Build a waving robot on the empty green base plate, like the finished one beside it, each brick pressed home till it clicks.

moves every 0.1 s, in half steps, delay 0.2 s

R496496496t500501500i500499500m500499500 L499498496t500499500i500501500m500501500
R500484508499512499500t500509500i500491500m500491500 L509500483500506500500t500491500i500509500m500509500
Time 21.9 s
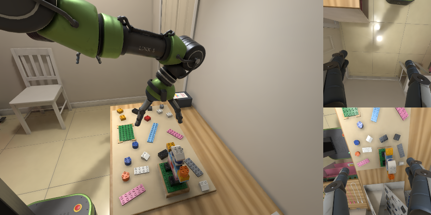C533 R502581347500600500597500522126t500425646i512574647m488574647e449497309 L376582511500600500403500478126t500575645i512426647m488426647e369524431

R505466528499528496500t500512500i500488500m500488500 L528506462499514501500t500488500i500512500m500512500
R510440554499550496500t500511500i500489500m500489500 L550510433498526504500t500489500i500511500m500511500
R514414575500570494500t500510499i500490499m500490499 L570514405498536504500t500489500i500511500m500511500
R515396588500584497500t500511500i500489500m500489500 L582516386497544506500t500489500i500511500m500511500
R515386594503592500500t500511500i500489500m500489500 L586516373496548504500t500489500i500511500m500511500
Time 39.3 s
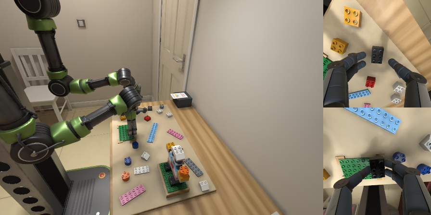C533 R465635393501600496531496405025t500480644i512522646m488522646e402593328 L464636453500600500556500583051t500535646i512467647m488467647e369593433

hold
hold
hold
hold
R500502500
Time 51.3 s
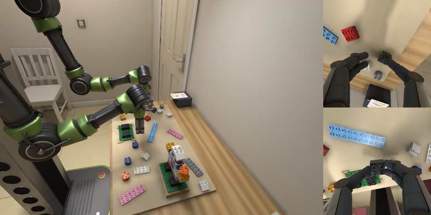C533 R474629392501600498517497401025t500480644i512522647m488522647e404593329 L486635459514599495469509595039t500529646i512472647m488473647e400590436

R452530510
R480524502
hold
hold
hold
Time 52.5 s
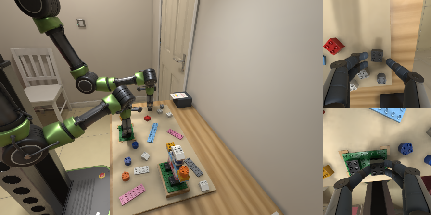C533 R461635395501600496527496404025t500480644i512522647m488522647e400593326 L487637463500600500494500600039t500529646i512472647m488473647e403589436

R499508501
R499510499
R499514499
R499518499499500499500
R499522499496500498500
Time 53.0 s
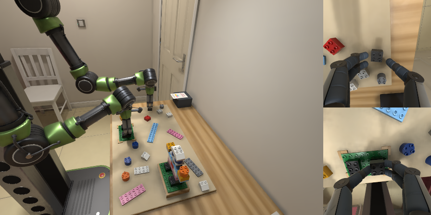C533 R461636396501600495527495404025t500480644i512522647m488522647e400593326 L487637463500600500494500600039t500529646i512472647m488473647e403589436

R497524500
hold
R497518500497500500500t500531484i500472489m500473489
R499510499499500501500
R499502499501500501500
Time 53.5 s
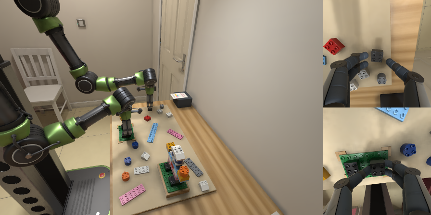C533 R461638396502600494527493404024t500481644i512523646m488523646e400593327 L487637463500600500494500600039t500529646i512472647m488473647e403589436

R497500497
hold
hold
hold
Lm500499500
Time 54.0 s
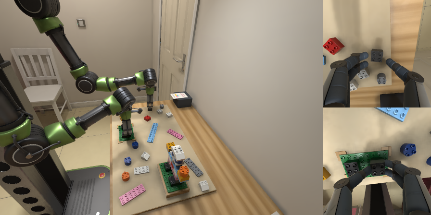C533 R461638396502600494527494404025t500481644i512523647m488523647e400593327 L487637463500600500494500600039t500529646i512472647m488473647e403589436

Lt500507502i500493502m500493502
Lt500522504i500478504m500478504
Lt500535502i500466502m500468502
Lt500534499i500466499m500462498
Lt500526496i500473496
Lm500484496
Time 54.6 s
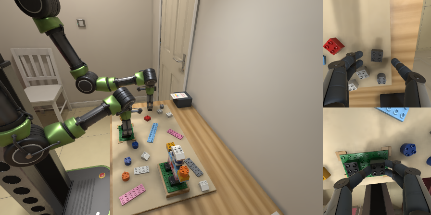C533 R461638396502600494527494404025t500481644i512523647m488523647e400593326 L487637463500600500494500600091t500555650i512447651m488448650e403589436

Lt500507498m500494498
hold
Rt500523489i500478492m500478492 Lt500497500i500503500m500504500
R499500499t500508497i500492498m500492498 Lt500488500i500511500m500512500
R497498500t500499500i500501500m500501500 Lm500512500
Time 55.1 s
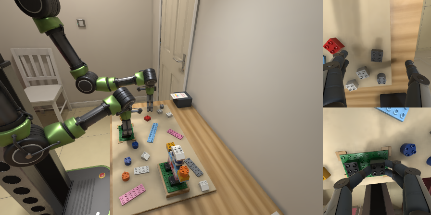C533 R461638396502600494527494404025t500481644i512523647m488523647e400593326 L487637463500600500494500600126t500575646i512427647m488426646e403589436

R499496501t500498500i500502500m500502500 L500496500t500490499i500510499m500511499
R499490501t500498500i500503500m500503500 L500494500t500490499i500510499m500511499
R497472500t500497500i500504500m500504500 Lt500489500i500510500m500512500
R506452497500502500500t500497500 L499492499t500488500i500511500m500513500
R538440488501516499500m500502500 Lt500488499i500512500m500513496
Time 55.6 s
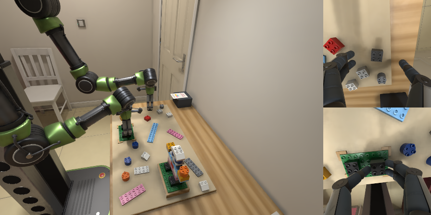C533 R461637396501600494527494404031t500478644i512526647m488526647e400593327 L488636463500600500494500600097t500558645i512443647m488445646e403589436

R578440478503532500500t500497501 L499492499t500488494i500511496m500512491
R613454467503546500500t500497501 Lt500488489i500512491m500513485
R634472461503554500500t500497502 L499494499t500488486i500513485m500505494
R643488455501556501500t500498501i500499500 L497494500t500495493i500504493m500504493
R645500453500556500500 L497494500t500496494i500503493
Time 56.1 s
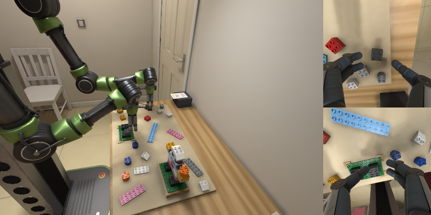C533 R476627392500600495508495400039t500473645i512529647m488528647e407593331 L488635463500600500494500600054t500537636i512464638m488466634e403589436

R644506448500556500500t500499500 L497494500t500499499i500500501m500502498
R644510445499554499500 Lt500493498i500505499m500505499
R641514443499554499500 Lt500498499i500501499m500501499
R641516440497554497500 L499500499t500495498i500504498m500504498
R637518435497554497500 L499502499t500503499i500499497m500498499
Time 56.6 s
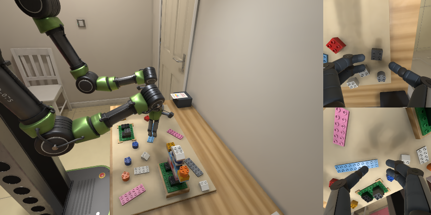C533 R504628382497600496471495404040t500471646i512528647m488528647e422590335 L487635463500600500494500600044t500530631i512469634m488470631e403589436

R635518430497554497500 L499504499
R631520422500556497500 L497504500
R627520415502558496500 L497504500
R621520407503560494500 L497504500
R613520404504560493500
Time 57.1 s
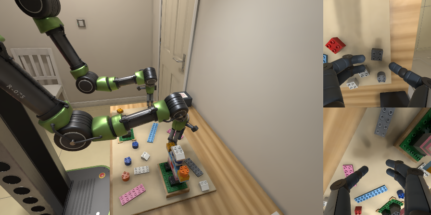C533 R528631370496600496441495419040t500471646i512528647m488528647e435585336 L488635463500600500494500600047t500533630i512468631m488469630e403589436

R593518412504552493500 L499502499
R571514430503540492500 L499504499
R542508454502526493500 L499516499
L497526500
L497524500
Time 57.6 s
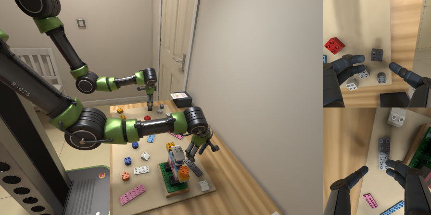C533 R548635353499600500416499445040t500471646i512528647m488528647e448579332 L488637463500600500494500600048t500533630i512468631m488468630e403589436

hold
hold
hold
hold
L499522501t500496500i500504500m500504500
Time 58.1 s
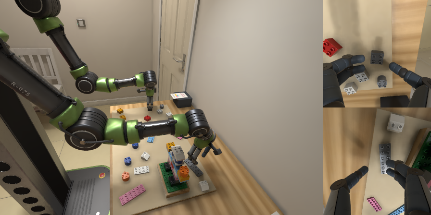C533 R549636352500600500415500447040t500471646i512528647m488528647e448579332 L487640463500600500494500600048t500533630i512468631m488468630e403589436

L499542501t500495500i500505500m500505500
L499550501t500495500i500505500
L500540500t500495500i500505500m500505500
L499524499t500495500i500505500m500505500
Lt500495500i500505500m500505500
L497504500t500495500i500505500m500505500
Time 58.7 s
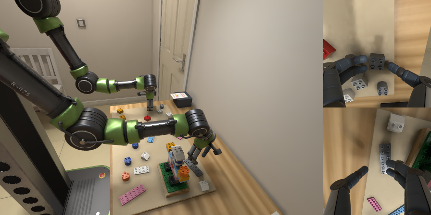C533 R549636352500600500415500447040t500471646i512528647m488528647e448579332 L488647463499600500494500600036t500527630i512474631m488474630e403589436

Lt500495500i500505500m500505500
Lt500496498i500503499m500502499
Lt500488493i500509496m500508496
L499498501t500481487i500515492m500514493
L499490501t500479485i500517491m500516492
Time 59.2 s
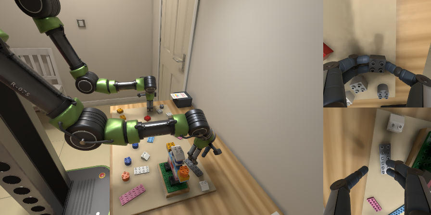C533 R549636352500600500415500447040t500471646i512528647m488528647e448579332 L488648463500600500494500600027t500522629i512478631m488478630e403589436

L499472499t500480487m500517492
L496454493500504500500t500481489
L482442467500522500500
L463440435499544501500
L447448407499564501500
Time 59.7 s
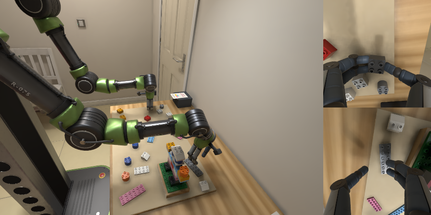C533 R549636352500600500415500447040t500471646i512528647m488528647e448579332 L487642462500600500496500600025t500520627i512478630m488478630e402589436

L438458391499576501500
L431470384499584501500
L429478382497588503500
L428486381497592503500
L428490381497592503500
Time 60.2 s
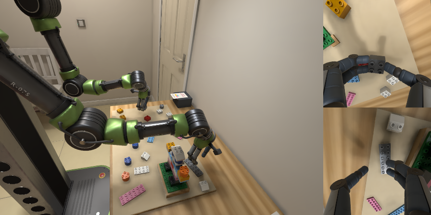C533 R549636352500600500415500447040t500471646i512528647m488528647e448579332 L476635442498600500544501590025t500520627i512478630m488478630e384593432

L428496381496592501500t500482490i500518491
L426500382496592501500
L430508389494586503500
L437516402494574503500
L456524431494552503500
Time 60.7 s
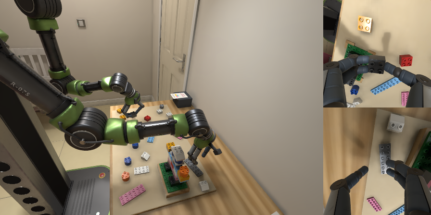C533 R549636352500600500415500447040t500471646i512528647m488528647e448579332 L464634421497600500585503553025t500520627i512478630m488478630e370593434

L474530461
L488524484
L494516494
hold
Lt500482491m500518491
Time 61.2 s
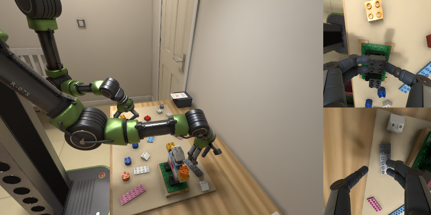C533 R549636352500600500415500447040t500471646i512528647m488528647e448579332 L457638411495600499596505527025t500520627i512478630m488478630e363592438

hold
hold
L500502500499500501500
L501506501500502503500
L501508501
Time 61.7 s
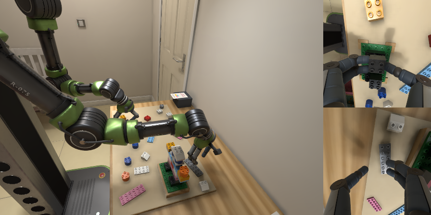C533 R549636352500600500415500447040t500471646i512528647m488528647e448579332 L457639410495600498596505527025t500521628i512479630m488479630e363592438

L500508500
L500508500
L499510501
L499514501499500501500
L497520500
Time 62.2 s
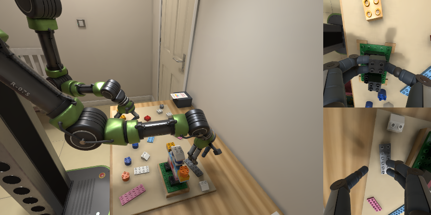C533 R549636352500600500415500447040t500471646i512528647m488528647e448579332 L457640411494600499596507526025t500521628i512479630m488479630e363593437

L497524500498500504500
L497526500500500506500
L499522501
Lt500481488i500517492m500516493
L497512500
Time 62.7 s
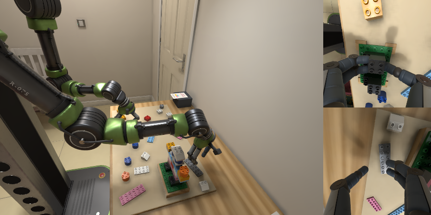C533 R548635352500600500415500447040t500471646i512528647m488528647e448579332 L457642410492600498596508526025t500520627i512478630m488478629e364592437

L496502501500500500500
hold
hold
hold
hold
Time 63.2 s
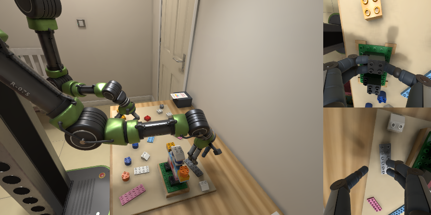C533 R549636352500600500415500447040t500471646i512528647m488528647e448579332 L457642411492600498596508526025t500519626i512477629m488477629e364593437

L497500500t500486493i500514495m500513495
L497498500t500495498i500505499m500505499
L497496500t500501500i500499500m500499500
L497492500t500502500i500498500m500498500
L499474501t500502499i500497499m500497499
L506454500500498500500t500503499i500497499m500497499
L537442495500490497500t500506501i500496500m500496500
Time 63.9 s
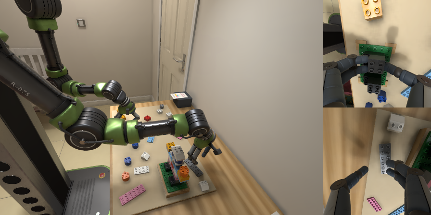C533 R549636352500600500415500447040t500471646i512528647m488528647e448579332 L457641411492600498596508526030t500522627i512475630m488475630e364593437

L572444489503482494500t500506503m500497501
L608462486503474494500t500505503
R500500500 L628482480504468496500
L636498481504464496500
L639508481506462497500t500501500
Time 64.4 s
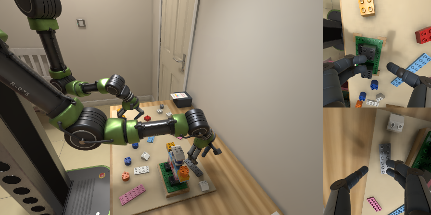C533 R549636352500600500415500447040t500471646i512528647m488528647e448579332 L468633409494600498593506535040t500529629i512471630m488471630e378593432

L639514481504462499500
L639518481504462499500
L638520482503462500500
L638520482501462499500
L639520484500464497500
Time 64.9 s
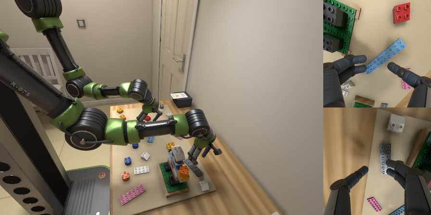C533 R549636352500600500415500447040t500471646i512528647m488528647e448579332 L496635405495600500582504558041t500530629i512471630m488471630e406587422

L633520483499466496500
L613516489497470494500
L585510491497478494500
L551504496497486494500
hold
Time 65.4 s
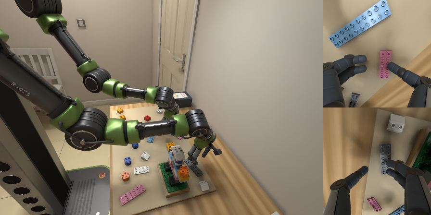C533 R549636352500600500415500447040t500471646i512528647m488528647e448579332 L520639402496600499568504574042t500530629i512471630m488471630e428575416

hold
hold
L499500501500500500500
hold
hold
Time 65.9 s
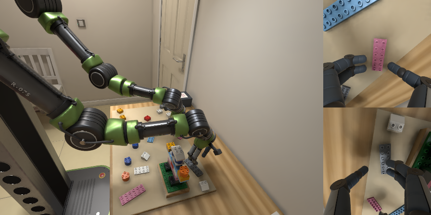C533 R549636352500600500415500447040t500471646i512528647m488528647e448579332 L526640401498600497563503578042t500530629i512471630m488471630e435569414

hold
L499524501t500496500i500504500m500504500
L499546501t500495500
L499554501i500505500m500505500
L499542501t500495500i500504500m500505500
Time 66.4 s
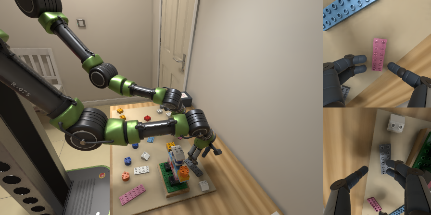C533 R549636352500600500415500447040t500471646i512528647m488528647e448579332 L527640401498600497563503578040t500529629i512472630m488472630e435569414

L499524501t500495500i500504500m500504500
Lt500495500i500504500m500504500
Lt500495500i500504500m500504500
Lt500501500i500504500m500504500
Li500504500m500500501
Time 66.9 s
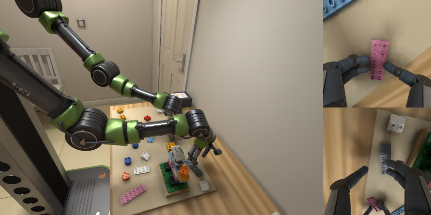C533 R549636352500600500415500447040t500471646i512528647m488528647e448579332 L527648401498600497563503578026t500521629i512478630m488479630e438566413

Lt500498500i500501500m500501500
Lt500494498i500501499m500502499
Li500501499
L497496500i500502499
L497492500i500503499m500503499
L496474501t500497499
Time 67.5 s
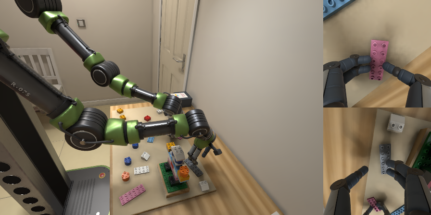C533 R549636352500600500415500447040t500471646i512528647m488528647e448579332 L527648401498600497563503578021t500518628i512480630m488480631e438566413

L496458501t500496498i500504498m500504498
L496460501t500495498
L496474501i500504498m500505498
Lt500494497
hold
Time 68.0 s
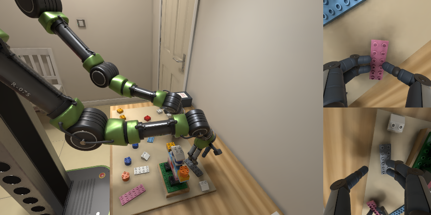C533 R549636352500600500415500447040t500471646i512528647m488528647e448579332 L527643401498600497563503578021t500519629i512480630m488480631e436568414

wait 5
L499496501
hold
hold
L474488502503504500500t500495498i500503499m500504499
L449478502503510500500t500496498m500503499
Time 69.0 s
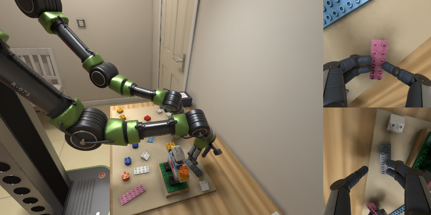C533 R549636352500600500415500447040t500471646i512528647m488528647e448579332 L527642401498600497563503578021t500519629i512480630m488480631e436568414

L412472501504516502500
L387468500504522499500
L370468503503528497500t500497499i500502500
L361470502501532499500m500502499
L360472504500534497500
